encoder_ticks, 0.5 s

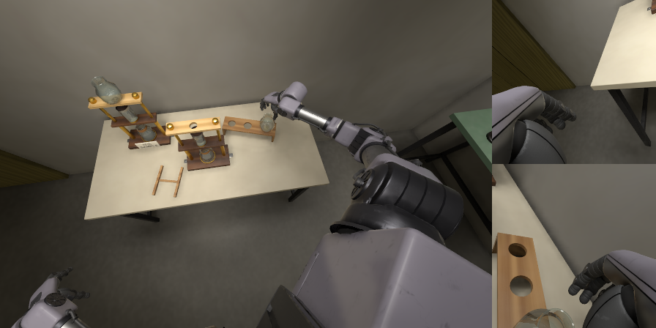R joints -6 52 88 41 -47 19, 453 -596 207, -1 0 -100, 96 -26 -1, 68, tips 14 5 124, 24 88 125, 5 88 125, -14 88 122, -36 87 110. L joints 21 20 77 22 -62 -5, 593 425 195, 0 0 -100, -100 0 0, 96, tips 15 12 123, 26 -105 124, 5 -106 125, -16 -106 122, -40 -102 103. Torso joints 563. Base. Camera 195 -47 932, 23 -32 -92, -81 -59 0
1975,2635,3055,2510,1509,2264,68,14,5,124,24,88,125,5,88,125,-14,88,122,-36,87,110,2289,2279,2921,2301,1345,1989,96,15,12,123,26,-105,124,5,-106,125,-16,-106,122,-40,-102,103,563,0,0,2048

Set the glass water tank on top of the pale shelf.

1988,2602,3019,2494,1529,2235,68,15,6,124,24,89,125,5,88,125,-14,89,122,-36,87,110,2289,2280,2921,2302,1345,1989,96,15,12,123,26,-105,124,5,-106,125,-16,-106,122,-40,-102,103,563,0,0,2048
